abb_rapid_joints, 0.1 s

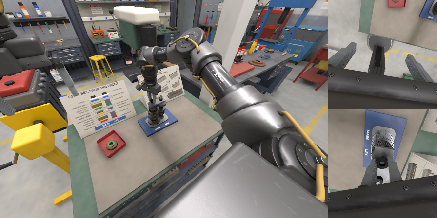R joints 107 22 -133 63 -63 30 -160, 652 -330 245, 0 0 -100, 93 38 0, 24. L joints 160 -2 -138 96 -30 65 -167, 454 56 555, 0 0 -100, 0 -100 0, 110. Torso joints 923. Base. Head -35 43. Camera 118 -48 724, 60 -42 -68, -57 -82 0
T_ROB_R: MoveAbsJ [107.3,22.1,-133.4,63.3,-63.2,30.4,-159.8], vmax, fine, tool0;
T_ROB_R: g_MoveTo 23.7;
T_ROB_L: MoveAbsJ [159.8,-1.5,-137.9,96.1,-29.7,64.7,-166.7], vmax, fine, tool0;
T_ROB_L: g_MoveTo 110.0;
Set_torso [922.5];
Set_base [0.0,0.0,0.0];
Set_head [-35.0,42.9];

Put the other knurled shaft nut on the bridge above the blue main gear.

T_ROB_R: MoveAbsJ [106.7,22.2,-133.3,63.4,-62.7,29.9,-159.5], vmax, fine, tool0;
T_ROB_R: g_MoveTo 0.1;
T_ROB_L: MoveAbsJ [159.9,-1.5,-138.0,96.2,-29.7,64.7,-166.7], vmax, fine, tool0;
